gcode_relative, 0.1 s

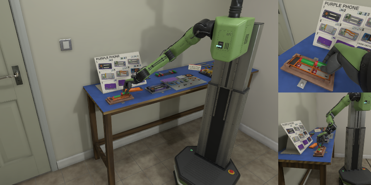R 371 -589 52, 39 -16 -91, -27 -96 6, 4, tips 16 33 124, 16 59 126, 6 45 63, -11 43 56. Base. Camera 1310 447 722, -65 -62 -44, -69 72 1

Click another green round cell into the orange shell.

G91 G1 X0.3 Y-0.2 Z-1.3 A0.3 B-0.7 C0.0 S0.0
